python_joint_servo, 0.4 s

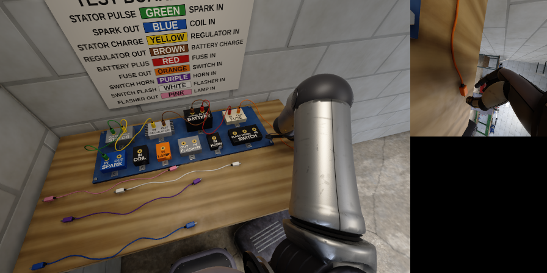R joints 118 23 -19 86 101 44 -94, 401 -518 37, -56 -32 -77, 49 -87 0, 14, tips 13 21 105, 13 59 105, 6 36 62, -8 34 55. Torso joints 801. Base. Head -14 52. Camera 124 -21 618, 60 -15 -78, -25 -97 0
arm.servo_j([2.061, 0.404, -0.325, 1.505, 1.755, 0.769, -1.635])
arm.gripper.move(0.014)
arm.move_thumb(0.013, 0.021, 0.105)
arm.move_index(0.013, 0.059, 0.105)
arm.move_middle(0.006, 0.036, 0.062)
arm.move_ring(-0.008, 0.034, 0.055)
torso.move(0.801)
base.move(0.000, 0.000, 0.000)
head.move(-0.248, 0.899)

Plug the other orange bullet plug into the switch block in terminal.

arm.servo_j([1.976, 0.412, -0.300, 1.458, 1.742, 0.756, -1.593])
arm.move_thumb(0.013, 0.020, 0.105)
arm.move_index(0.013, 0.058, 0.106)
arm.move_middle(0.006, 0.036, 0.061)
